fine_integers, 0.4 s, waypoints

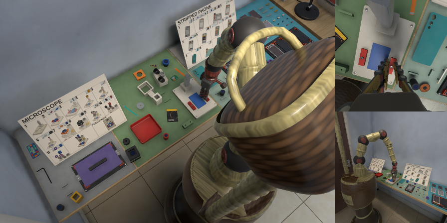R 377 -310 849, 0 1 -100, 16 -99 -1, 15. Base. Camera 42 404 2092, 29 -35 -89, -73 -68 3
37722,-31033,84942,-31235,-2552,-37,1494,0,0,0

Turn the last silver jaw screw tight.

37371,-30554,84906,-26319,-17091,-46,1497,9,22,1
